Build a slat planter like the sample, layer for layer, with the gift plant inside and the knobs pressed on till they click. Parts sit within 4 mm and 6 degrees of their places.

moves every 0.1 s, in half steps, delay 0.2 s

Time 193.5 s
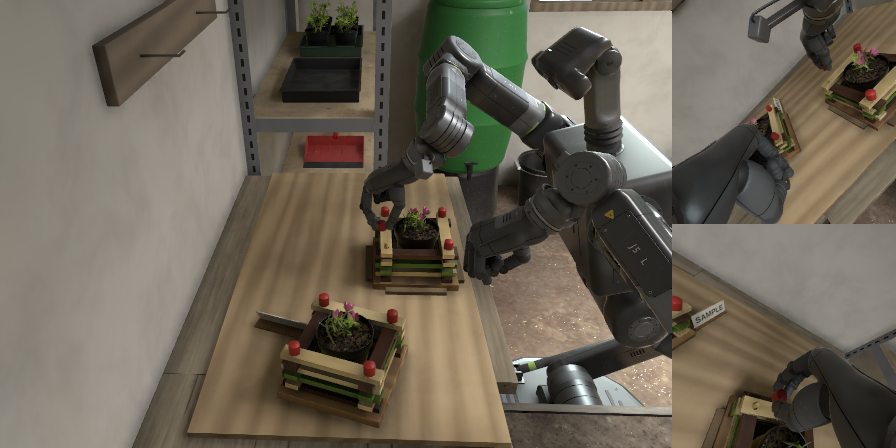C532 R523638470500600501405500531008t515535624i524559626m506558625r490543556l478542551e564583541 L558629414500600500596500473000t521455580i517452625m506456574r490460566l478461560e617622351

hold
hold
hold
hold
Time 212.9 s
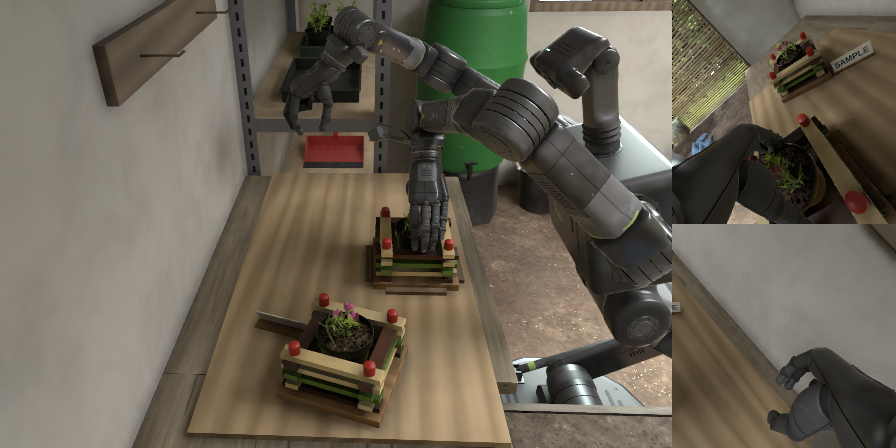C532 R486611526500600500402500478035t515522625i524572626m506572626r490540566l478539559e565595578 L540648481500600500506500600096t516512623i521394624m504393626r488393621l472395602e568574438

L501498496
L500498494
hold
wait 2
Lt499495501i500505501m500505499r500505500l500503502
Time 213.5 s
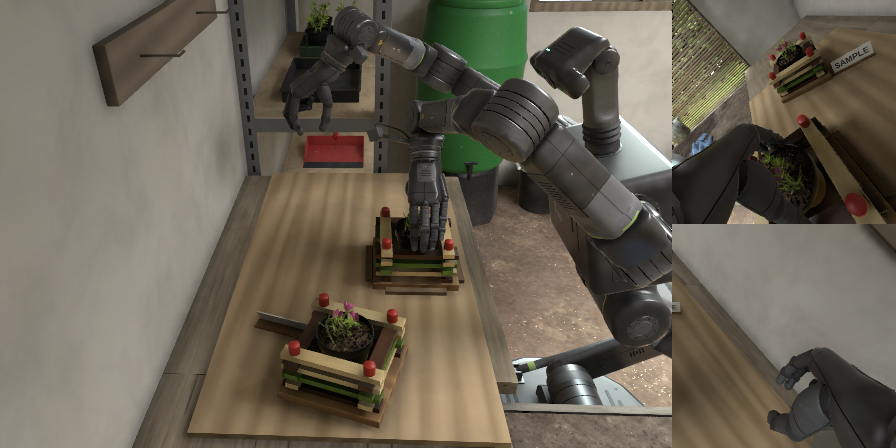C532 R486611526500600500402500478035t515522625i524572626m506572626r490540566l478539559e565595578 L540648480500600500506500600096t516512623i521394624m504393626r488393621l472395602e567574437

L504500499
Lt500495501i500505501m500505500r500505500l500503502
Li500506500m500506500r500505500l500503502
L501498497t500499500m500506500r500505500l500504502
Li500504500m500506500r500505500l500504502
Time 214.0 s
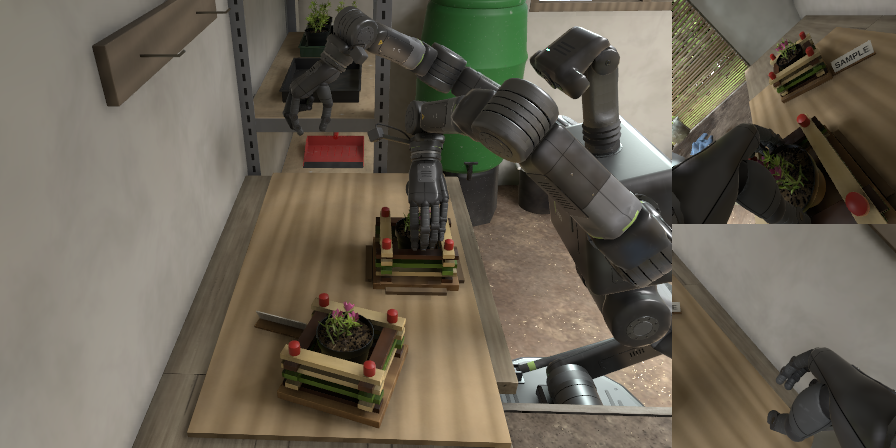C532 R486611526500600500402500478035t515522625i524572626m506572626r490540566l478539559e565595578 L540648480500600500506500600093t515507624i521400625m504399625r488399621l472399604e567574437

Li500505500m500506500r500505500l500505502
Li500505500m500506500r500505500l500505502
Lt500497501i501500500m500501500r500506500
Lt500489502i500501500l500503501
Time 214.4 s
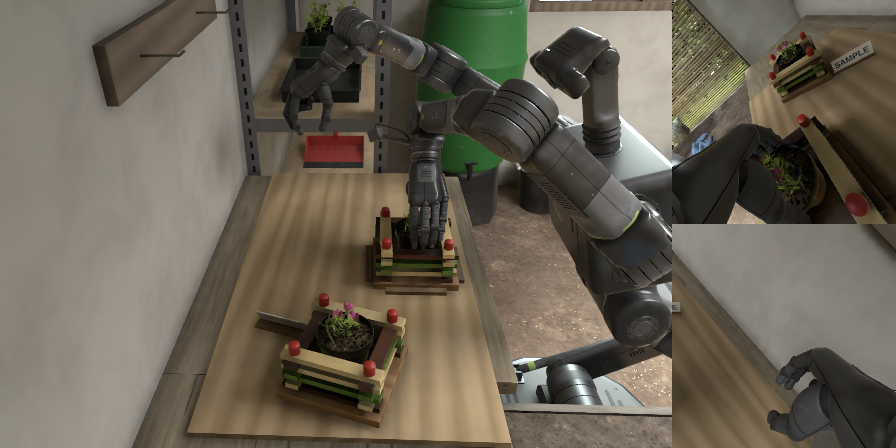C532 R486611526500600500402500478035t515522625i524572626m506572626r490540566l478539559e565595578 L540648480500600500506500600086t515508624i521407625m504406625r488406621l472406607e567574437

Lt500483503i500504501m500501501
Lt500482502i499507501m500504500
Lt500485502i499508501m500506500r500503500
Li500509501
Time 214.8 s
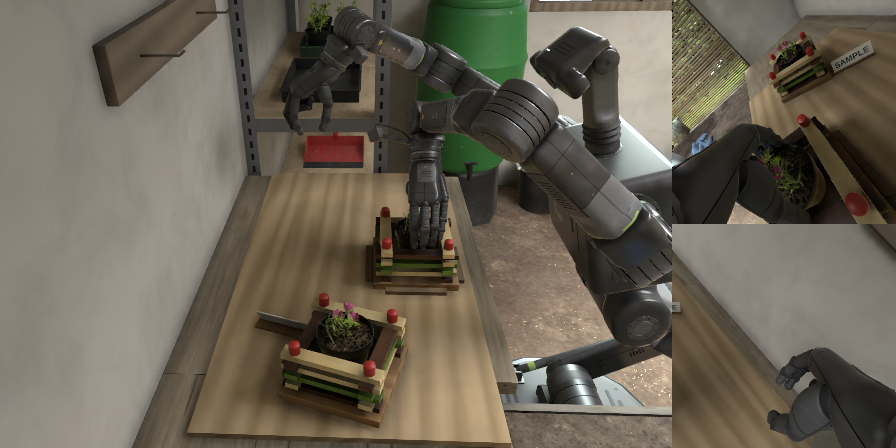C532 R486611526500600500402500478035t515522625i524572626m506572626r490540566l478539559e565595578 L540648480500600500506500600084t515504625i521406625m504405625r488409621l472410609e567574437

Li500509501
hold
L502494499t499486502
L502490499
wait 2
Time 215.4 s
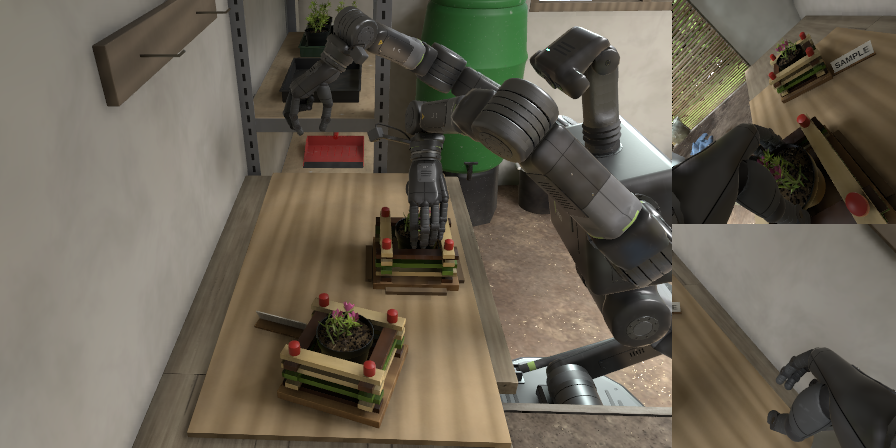C532 R486611526500600500402500478035t515522625i524572626m506572626r490540566l478539559e565595578 L540648480500600500506500600083t516504625i521406626m504406625r487410621l472410609e567574438

hold
L499500498
L496504499
L497504499e500502506
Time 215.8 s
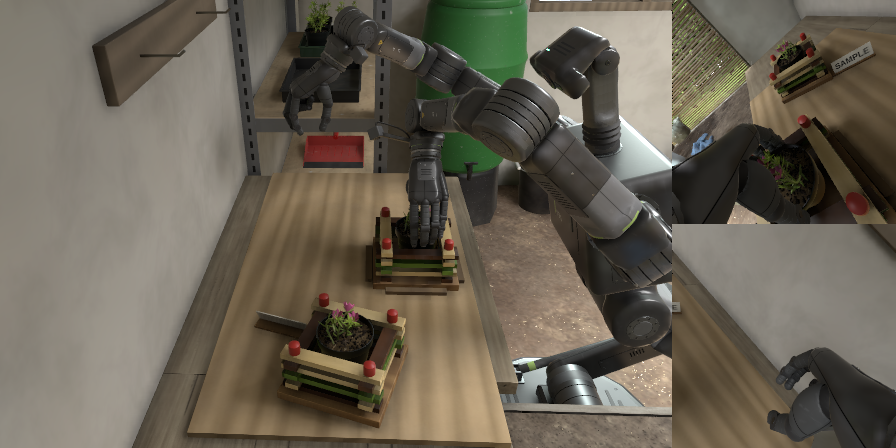C532 R486611526500600500402500478035t515522625i524572626m506572626r490540566l478539559e565595578 L540647481500600500506500600084t515505625i521406626m504406625r487410621l472410609e568573437

hold
hold
hold
L502500499t499489501i499506500m501504500
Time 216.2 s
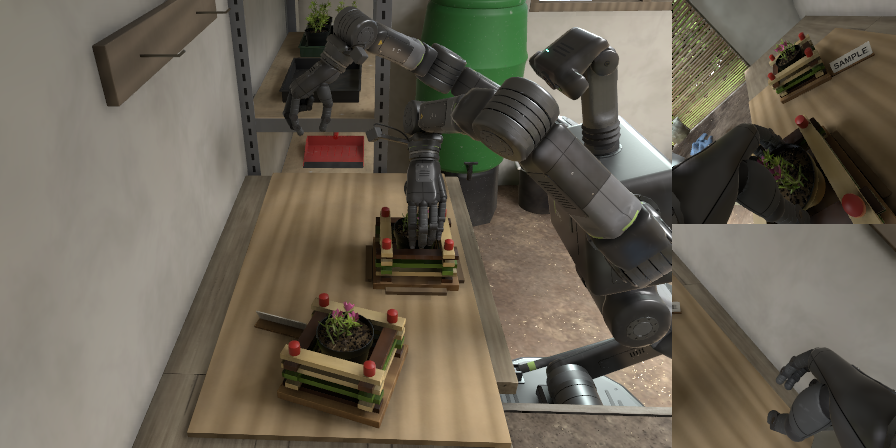C532 R486611526500600500402500478035t515522625i524572626m506572626r490540566l478539559e565595578 L539648481500600500506500600084t515505625i521406626m504406625r487410621l472410609e568574438

Lt500496501i500502500m500501500r500501500
Lt500501500i500499500m500499500r500499500
L501500497i500498500m500498500r500498500l500498500
Lt500501500i500498500m500498500r500498500
Lt500501500i500498500m500497500r500497500l500497499
Lt501504499i500493500m500493500r500493500l500494497
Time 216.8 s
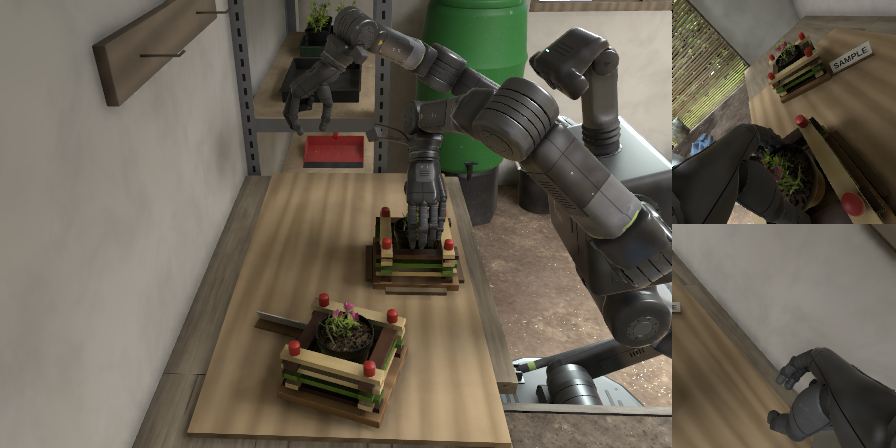C532 R486611526500600500402500478035t515522625i524572626m506572626r490540566l478539559e565595578 L539648481500600500506500600087t515507624i521405625m504404625r487408621l472409608e568574438

Lt501505499i500491499m500491500r500487500l500489495
Lr500491500l500489494
L501492497t500502500r500493500l500492496
L501466497l500496498
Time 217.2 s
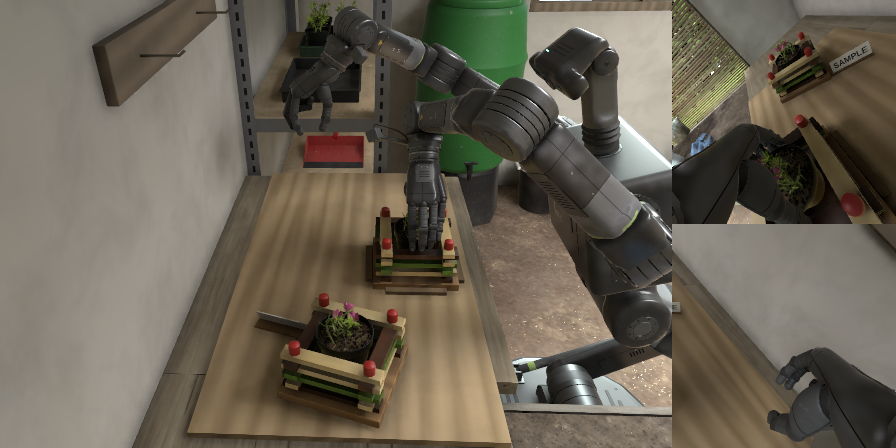C532 R486611526500600500402500478035t515522625i524572626m506572626r490540566l478539559e565595578 L539649481500600500506500600096t515511623i521397625m504397625r487400622l472404607e568574438

L504436494500506500500
L509418484500524500500
L513416472500544500500
L515438465500558500500
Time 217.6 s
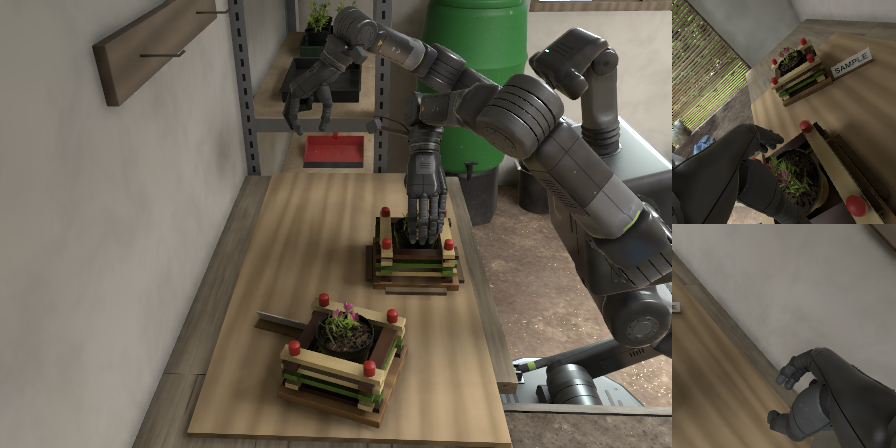C532 R486611526500600500402500478035t515522625i524572626m506572626r490540566l478539559e565595578 L539644481500600500507500600096t515513623i521395624m504394625r487393622l472396603e570571437

L516464460500564500500e527484420
L518480460500566500500e523494415
L518480460500566500500e521504410
L518480460500568500500e519514404
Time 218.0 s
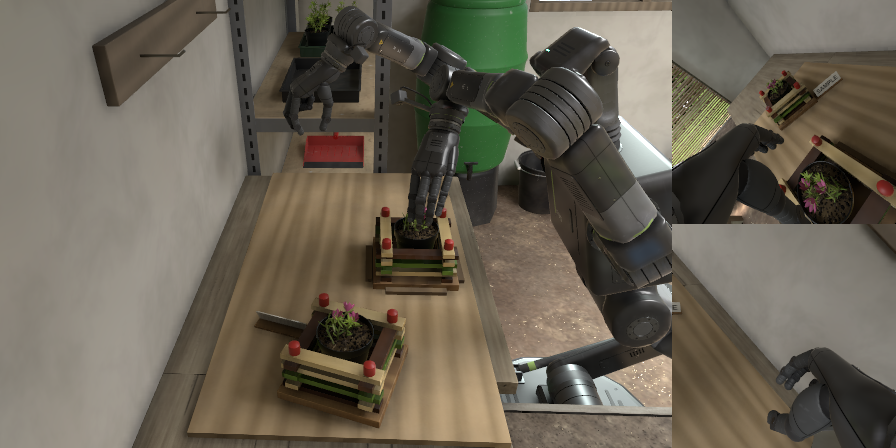C532 R487611526500600500402500478035t515522625i524572626m506572626r490540566l478539559e565595578 L542629474500600500546500589096t515513623i521395624m504394625r487393622l472396602e577566422

L519480459500566500500e522524401
L522478454500566500500e513544393
L524476447499566498500e511564386
L528470435499566498500e526574382
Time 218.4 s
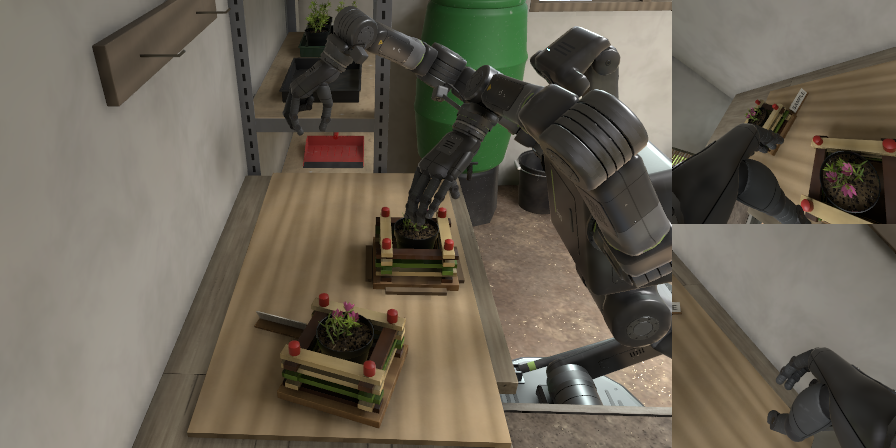C532 R486611526500600500402500478035t515522625i524572626m506572626r490540566l478539559e565595578 L546625465500600501583500556096t515513623i521395624m504394625r487393622l472396602e582568402

L533466425500566500500e535592382
L536462415498562501500e545594393
L538460410498556501500e560586407
L536462422498546501500e560568430
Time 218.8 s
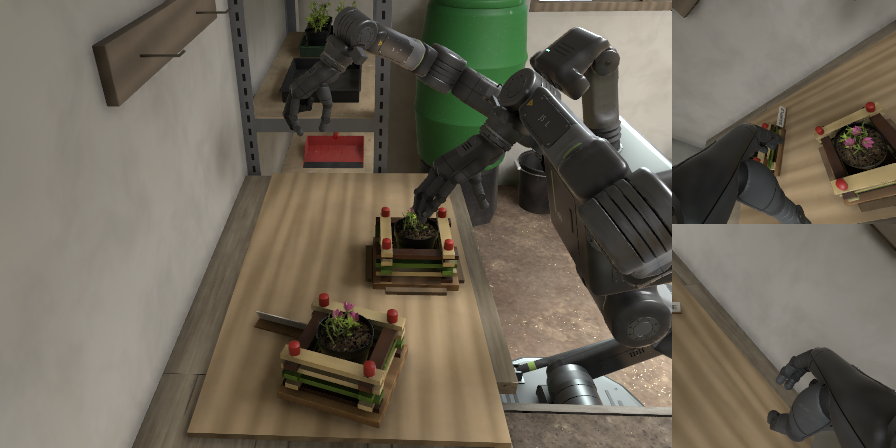C532 R486611526500600500402500478035t515522625i524572626m506572626r490540566l478539559e565595578 L551619452500600501600500509096t515513623i521395624m504394625r487393622l472396602e588584376

L528470441497532499500e544546457
L516482467499518498500
L505492490
hold
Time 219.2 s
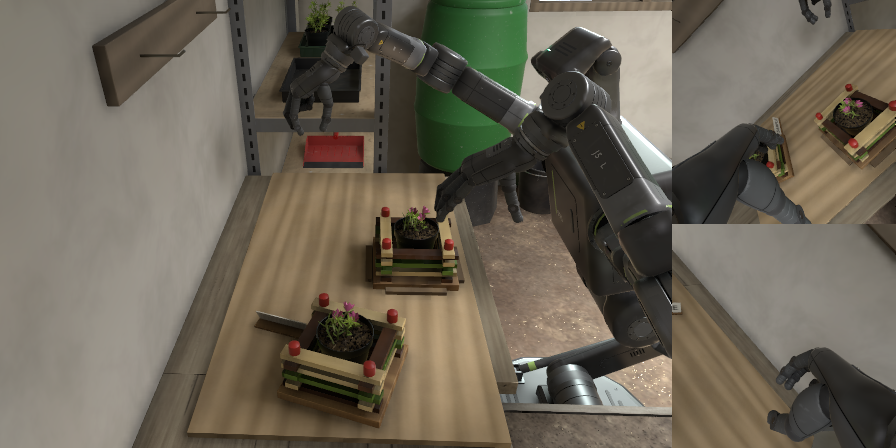C532 R487610525500600500402500478035t515522625i524572626m506572626r490540566l478539559e565595578 L558611435499600500597500475096t515513623i521395624m504394625r487393622l472396602e600599361

hold
hold
hold
L503498503
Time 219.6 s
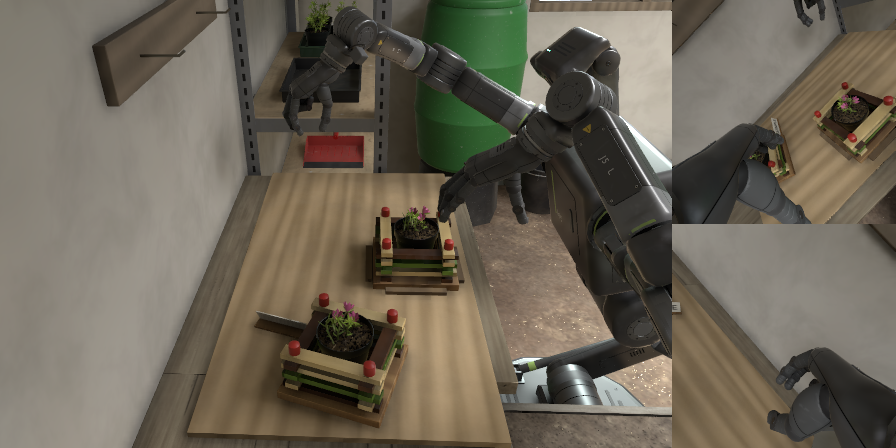C532 R486611526500600500402500478035t515522625i524572626m506572626r490540566l478539559e565595577 L559611433500600500596500473096t515513623i521395624m504394625r487393622l472396602e601600360

L502496506
hold
hold
hold
hold
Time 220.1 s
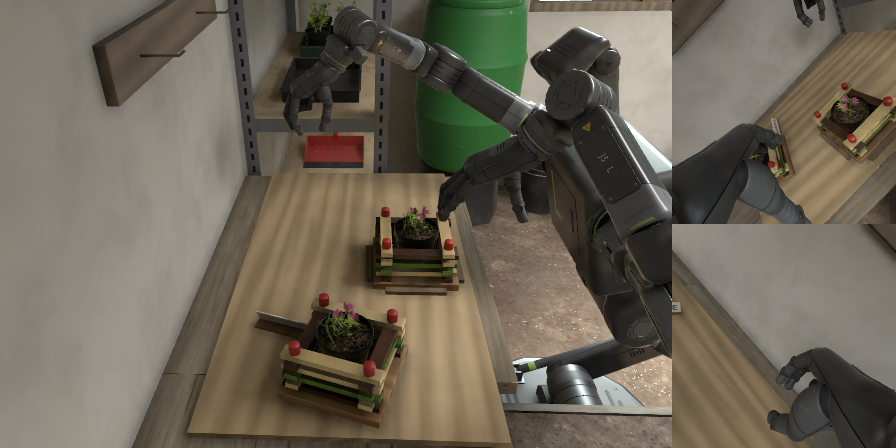C532 R486611526500600500402500478035t515522625i524572626m506572626r490540566l478539559e565595577 L559611434500600500596500473096t515513623i521395624m504394625r487393622l472396602e600600360

hold
L503498501
hold
hold
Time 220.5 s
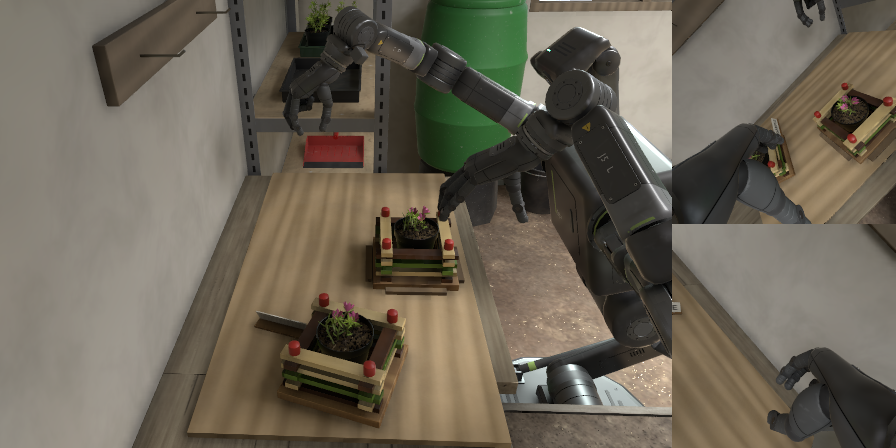C532 R486611526500600500402500478035t515522625i524572626m506572626r490540566l478539559e565595577 L559611434500600500596500473096t515513623i521395624m504394625r487393622l472396602e600600360

hold
hold
hold
hold
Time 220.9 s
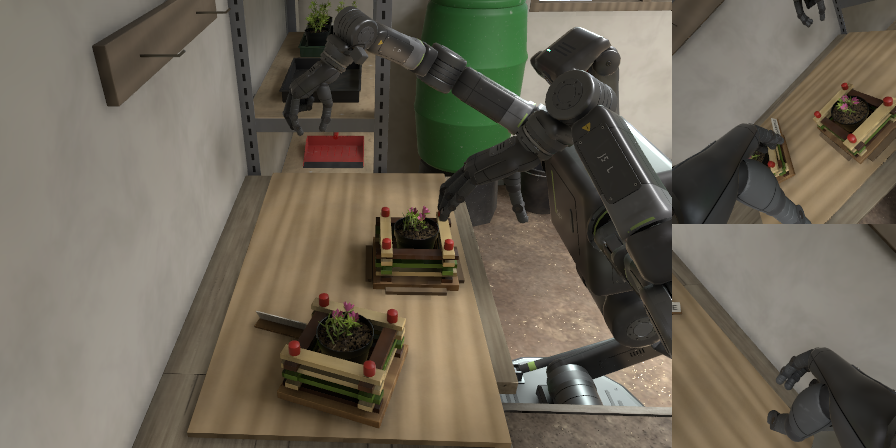C532 R486611526500600500402500478035t515522625i524572626m506572626r490540566l478539559e565595577 L559611434500600500596500473096t515513623i521395624m504394625r487393622l472396602e600600360

done
